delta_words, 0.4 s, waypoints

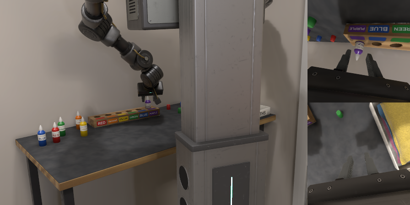R 208 297 1422, -7 98 19, 93 0 36, 30. L -38 336 1501, -10 64 76, -99 1 -14, 41. Base. Camera 425, -1 23 97, 100 4 0

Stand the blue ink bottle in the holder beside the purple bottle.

R right 0 L left 26 up 39 near 40 tipnear 1 ccw 11 tipright 24 close 3 B500500500
